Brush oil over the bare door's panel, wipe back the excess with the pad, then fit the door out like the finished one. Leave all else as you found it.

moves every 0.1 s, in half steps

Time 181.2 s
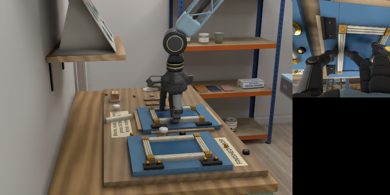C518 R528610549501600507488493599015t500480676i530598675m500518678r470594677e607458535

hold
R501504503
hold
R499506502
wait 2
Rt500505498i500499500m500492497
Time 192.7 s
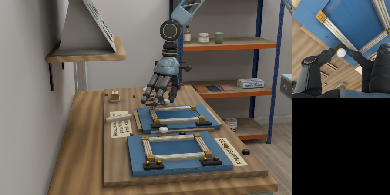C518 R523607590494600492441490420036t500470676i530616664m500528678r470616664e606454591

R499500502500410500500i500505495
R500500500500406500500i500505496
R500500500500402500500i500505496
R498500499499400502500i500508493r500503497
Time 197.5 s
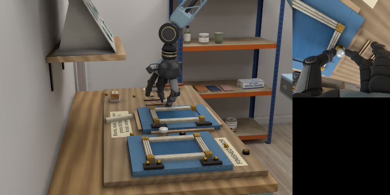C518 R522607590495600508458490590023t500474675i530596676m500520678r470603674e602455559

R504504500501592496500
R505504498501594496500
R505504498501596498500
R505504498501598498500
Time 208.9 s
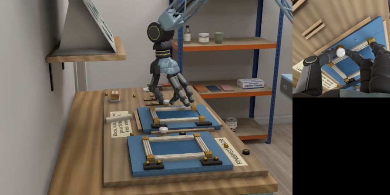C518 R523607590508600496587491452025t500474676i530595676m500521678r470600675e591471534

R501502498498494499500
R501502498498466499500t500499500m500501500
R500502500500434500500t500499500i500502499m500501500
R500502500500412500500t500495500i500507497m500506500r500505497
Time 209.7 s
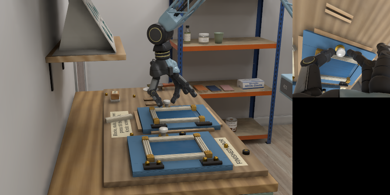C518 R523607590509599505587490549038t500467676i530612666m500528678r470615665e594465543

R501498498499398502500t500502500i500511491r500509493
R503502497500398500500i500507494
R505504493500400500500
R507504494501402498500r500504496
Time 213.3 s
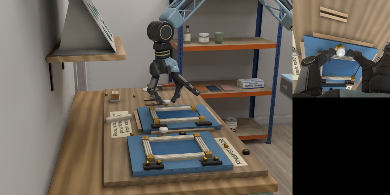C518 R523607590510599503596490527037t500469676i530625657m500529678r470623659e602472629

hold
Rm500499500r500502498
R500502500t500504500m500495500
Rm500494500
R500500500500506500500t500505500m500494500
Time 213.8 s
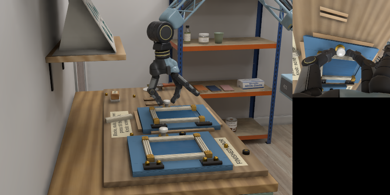C518 R523608590510599503596490526031t500471676i530625657m500525678r470622659e602472629

R500500500500534500500t500504500m500494500
R500500500500564500500t500501500m500494500
R502500501500586500500t500502499m500496498
R502500501500598500500t500507498i500495504m500488495r500499500
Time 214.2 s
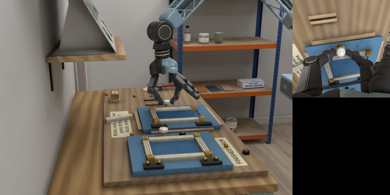C518 R523608590510600499598490484026t500473676i530625657m500522679r470622659e602469625

R500500500500602500500t500512496i500493506m500482492r500496503
R499500502498602499500t500514495i500493506m500480492r500493506
R500500500498602499500i500492506r500494505
R500500500500602500500t500513496i500492506r500495503
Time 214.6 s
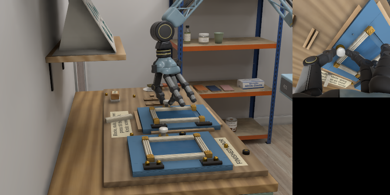C518 R523608590506599492558490419023t500474675i530617663m500521678r470614666e604464618

R500500500501602498500i500492506m500480492r500495503
R500500500500600500500i500492505
R500500500500598500500i500492505r500501499
R500500500500596500500i500492505
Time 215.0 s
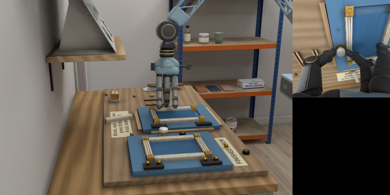C518 R523608590499600490486490401023t500474675i530607670m500521678r470603673e606458608

R500500500500594500500i500492505
R500500500500592500500i500492504
R500500500500590500500
R501500498500588500500
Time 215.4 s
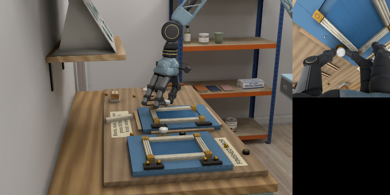C518 R523608590492599493425490434023t500474675i530598675m500521678r470603674e607454596

R501502498500588500500i500497501
R500502500501588498500
R500502500501586498500
R500502500500586500500
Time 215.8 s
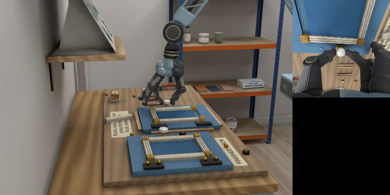C518 R523608590491600499401491494023t500474675i530595676m500521678r470603674e606453584

R501502498500586500500
R501502498500586500500
R500502500503586499500
R500502500503588499500
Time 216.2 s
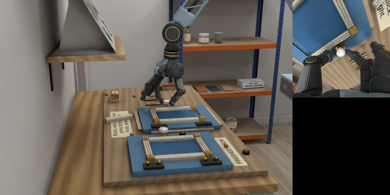C518 R523608590492600505418490557023t500474675i530595676m500521678r470603674e605453572

R500502500500588500500
R499504497500590500500
R500504500503592499500
R498504499503594499500
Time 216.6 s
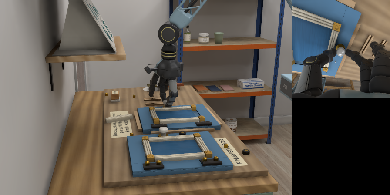C518 R523607590497600509472491596023t500475675i530595676m500521678r470603674e602455561

R500504500502596501500
R500506500502598501500
R500506500503598499500
R499506502501600498500e478524462
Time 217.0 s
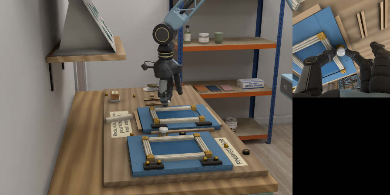C518 R523607590504600508543491590023t500475675i530595676m500521678r470602674e598460551

R499506502501602498500
R499506502503604499500
R499506502503604499500
R501504503501604498500
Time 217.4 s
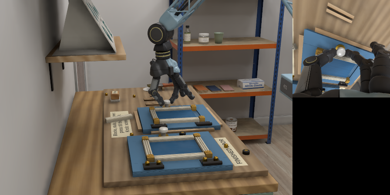C518 R523607590509600503594491533023t500475675i530595676m500521678r470602674e594465543

R501504503501606498500
R501506503501598498500
R502506501501586498500
R502506501499558497500e488520474
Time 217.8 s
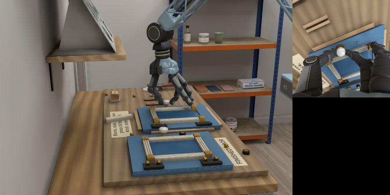C518 R523607590509600497592491461023t500475675i530595676m500521678r470602674e591469537

hold
R502504501500504500500
hold
Rt500511496m500482493
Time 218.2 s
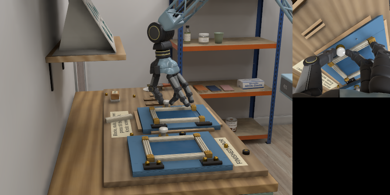C518 R523607590508600496587491451023t500475675i530595676m500521678r470602674e590471535

Rt500505499m500492498r500502499
Rt500499500m500500501r500501500
R502502501m500501500
R502502501499498497500t500499500
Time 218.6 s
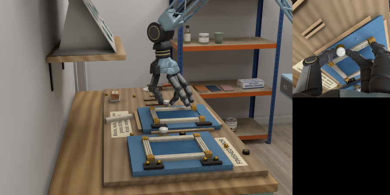C518 R523607590508600496587491452026t500473675i530595676m500523678r470603674e591471535

R502504501499474497500t500499500m500501499r500499500
R502504501500442500500t500498500i500505497m500503500r500504498
R502502501499418502500t500495500m500506500r500503498
R502498501500404500500i500505498m500505500r500504498
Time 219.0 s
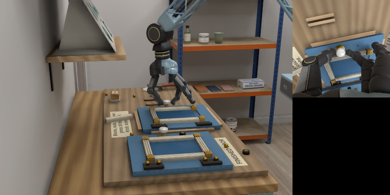C518 R523608590510600500599490497033t500470676i530599674m500526678r470605672e591469538

R500498500500398500500m500503500r500501500
R499500497500398500500t500499500i500513493r500510493
R501500498499398502500t500501500i500517489r500513490
R500500500499398502500i500517488m500501500r500513490
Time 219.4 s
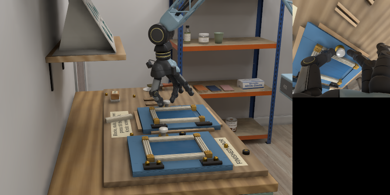C518 R523607591507600507573490568035t500470675i530613666m500528678r470615665e595463545

R503500499500398500500i500512491r500510492
R504502495500400500500
R507504494500402500500t500497501
R510504495501402498500t500496502
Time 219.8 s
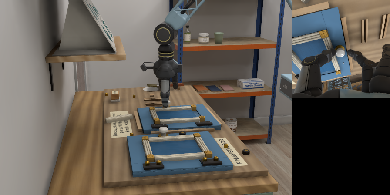C518 R523607590500600510507490599035t500471675i530621660m500529678r470623659e599458553

R506504500501404498500t500496502
R502504501500406500500
R504504501500408500500t500496502
R504504501500410500500
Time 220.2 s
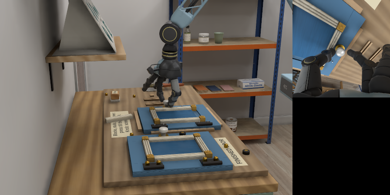C518 R523607590494599508440490579036t500470676i530621659m500529678r470623659e603454564

R504504501500412500500
R503506503500414500500
R503506503500414500500
R501506503500414500500
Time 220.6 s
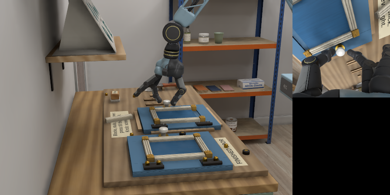C518 R523607590490599503404490525038t500468677i530621659m500529678r470623659e606452576

R501504503500414500500t500498500
R502500501498414499500t500501499i500502499r500501499
R502498501498414499500i500503498
R499500502497414501500
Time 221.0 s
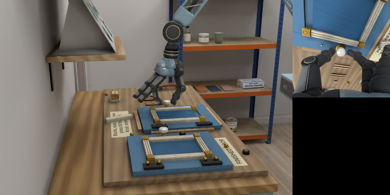C518 R523608590491600496409490460037t500468676i530624657m500529678r470622659e607453588

R499500502497412501500r500502498
R499500502500412500500r500503497
R499500502500410500500
R500500500500408500500
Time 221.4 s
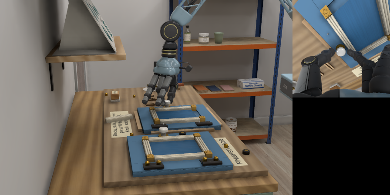C518 R523608590496600492454491412037t500469676i530624658m500529678r470622659e607455600

R499500502498406499500r500504496
R500500500498404499500
R500500500499404502500
R500500500499402502500
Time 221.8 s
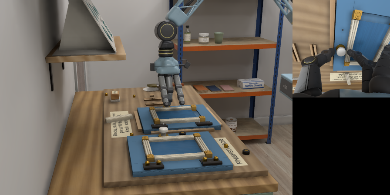C518 R523607590502600491526490404037t500469676i530624658m500529678r470622659e606459611

R500500500500400500500
R497500501500398500500
R498500499500398500500
R501500498500398500500
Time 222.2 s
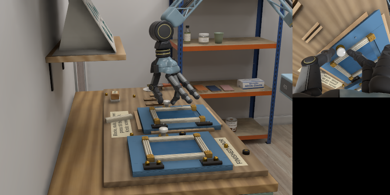C518 R523608590509600495586490450037t500469676i530624658m500529678r470622659e603465620

R501500498500396500500
R500500500500400500500
R500500500500410500500
R500502500500434500500e497522531
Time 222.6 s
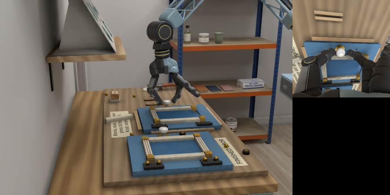C518 R523608590510599502598490518037t500469676i530624658m500529678r470622659e602470626

R501500498499468502500
R500500500
R501498498502500501500
hold
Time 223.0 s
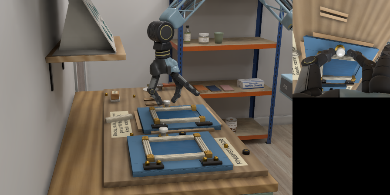C518 R523608590509600503596490527037t500469676i530624658m500529678r470622659e602471629

R500500500
Rt500504500m500497500r500503498
R500502500t500505500m500495500
R500502500t500505500
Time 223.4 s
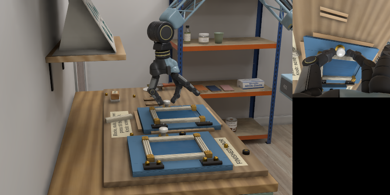C518 R523608590509600503596490526031t500472676i530624658m500526678r470624658e602471628

Rt500505500m500495500
R500500500500516500500t500501500m500495500
R500500500500546500500t500499500m500495500
R502500501498574499500t500502500m500499500
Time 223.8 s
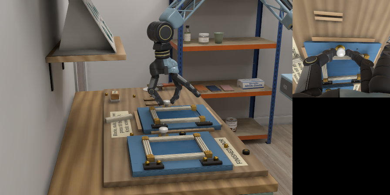C518 R523608590510600501599490503027t500472676i530624658m500522679r470625657e602470627

R500500500498592499500t500517494i500499501m500478491r500497503
R500500500500600500500t500533485i500495504m500457475r500493506
R500500500500602500500t500543475i500492507m500442457r500493506
R500500500500602500500t500541476i500492507r500492506
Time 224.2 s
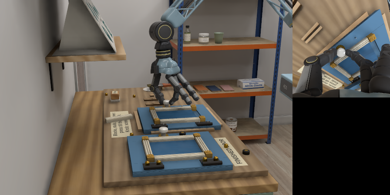C518 R523608590507600494574490434021t500477675i530619662m500521677r470619662e603466621

R500498500500602500500t500541477i500492506r500492506
R501498498500602500500i500492506m500442458r500492506
R498498499498602499500i500493505r500492505
R498498499498600499500i500493505r500492505
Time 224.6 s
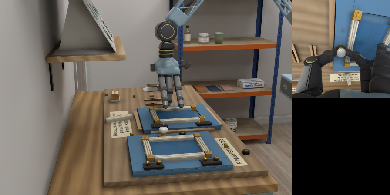C518 R523608590501599490506490401021t500477675i530610669m500521677r470609669e605460612

R498498499501596498500i500496502r500492505
R501498498501594498500r500492505
R501500498500594500500i500500499r500492504
R500500500500592500500
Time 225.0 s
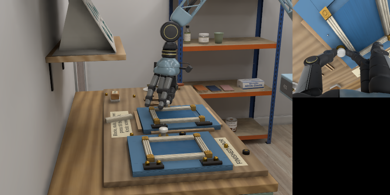C518 R523608590494599492439490421021t500477675i530602674m500521677r470599675e607456601

R500500500501590498500
R500500500501588498500r500496501
R500500500502586501500
R501500503502586501500
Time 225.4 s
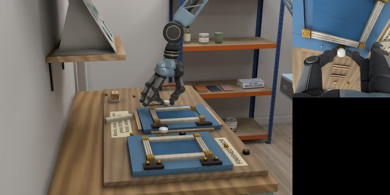C518 R523608590490599497403490476021t500477675i530602674m500521677r470594676e607453589

R501500503501588498500
R501500503501588498500
R502500501500586500500
R502502501500586500500
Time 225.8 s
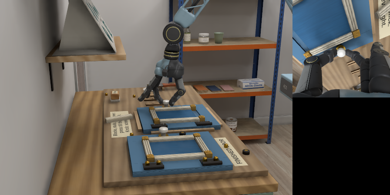C518 R523608590490599503409490541021t500477675i530602674m500521677r470594676e605452577

R502502501501584498500
R502502501501570498500
R502502501500554500500
R501504503500550500500t500538480m500442458
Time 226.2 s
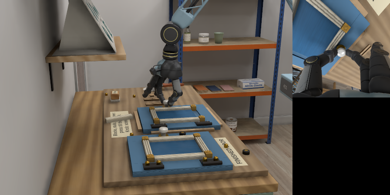C518 R523608590494600507440491579021t500478674i530602674m500521677r470594676e604454567

R499504502503552499500t500537481m500443460r500500501
R500504500503556499500t500539479m500441457
R502504501502556501500
R502504501502556501500e490508475
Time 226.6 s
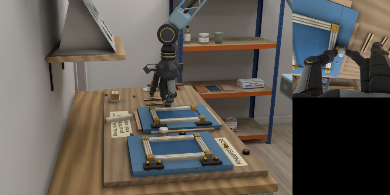C518 R523608590497600509477491597021t500478674i530602674m500521678r470594677e602455561

R502504501502558501500
R502504501503558499500
R502504501503556499500
R504504501503556499500
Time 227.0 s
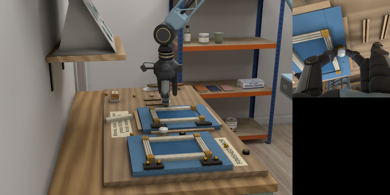C518 R523608590502600509519491598021t500478674i530602674m500521678r470594677e599458555

R504504501502556501500
R504504501503556499500
R504504501503556499500
R504504500503558499500
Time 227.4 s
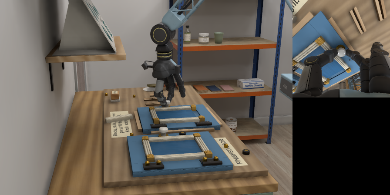C518 R523608590505600508558491581021t500477674i530602674m500521677r470594677e597460550

R504504500501558498500
R504504500501556498500
R504504500501556498500
R504504500501556498500
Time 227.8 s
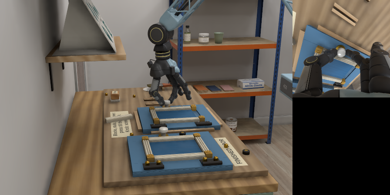C518 R523608590508600505587491549021t500477674i530602674m500521677r470594677e594463545

R504504500501554498500
R505504498501556498500
R505504498501556498500
R505504498499556497500
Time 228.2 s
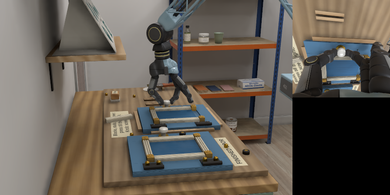C518 R523608590509600501599491508021t500477674i530602674m500521677r470594677e593466541

R505504498499556497500
R505504498501556498500
R505504498501554498500
R503504497499550497500
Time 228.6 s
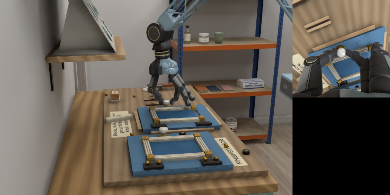C518 R523608591509600498594491467021t500477674i530602674m500521677r470594677e591469538

R503504497499542497500e492516480
R503504497498526499500
Rt500538480m500441456r500500499e495508490
hold
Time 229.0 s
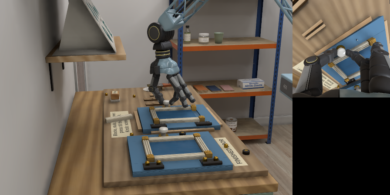C518 R523608591508600495587491452021t500477674i530602674m500521677r470594677e590471535

hold
Rt500534484i500506497m500447465r500501500
R503502497t500515495i500502499m500474490
Rt500499500i500499500m500499500r500499501
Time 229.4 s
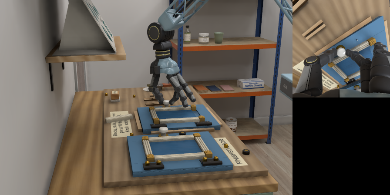C518 R523607591508600496587491452022t500476675i530605672m500522678r470595676e590471534

R503502497499494497500m500501500
R501504496501466498500i500498501r500499500
R501504496500436500500t500501499m500500499
R503502497498414499500t500499500i500505498m500503500r500506497
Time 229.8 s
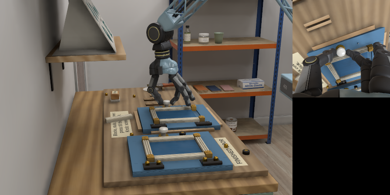C518 R523608590509600499598491481026t500474675i530602674m500523678r470593677e591470536

R503502499498402499500t500496500m500505500
R501502496500396500500i500502499
R503502497500394500500i500501500
R501500498500396500500i500502499r500502499
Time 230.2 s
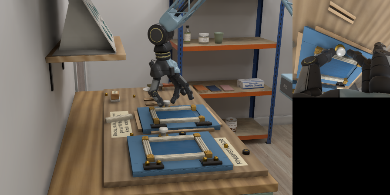C518 R523608590508600506582490556034t500471675i530606672m500528678r470599674e594465542

R499500502500398500500i500509494r500513493
R501502496500406500500r500514492
R505502493500418500500i500509493r500512493
R507504494498446499500t500496502i500505496
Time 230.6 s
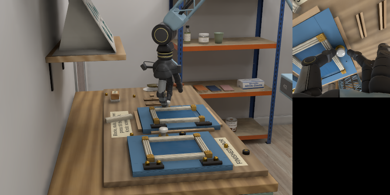C518 R523607590502600510532490594033t500472674i530614666m500528678r470613666e598460550

R505504498500478500500t500496502
R502504501501496498500t500496502
R503504499501500498500t500496502
hold
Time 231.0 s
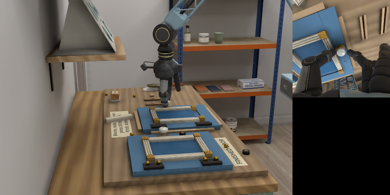C518 R523607590502600509526490596034t500471675i530616664m500528678r470614665e599459551

Rt500497502i500508493m500499500r500510491
R503508499t500503501m500496500
Rt500504500i500507494m500495500
Rt500504500m500495500r500504497
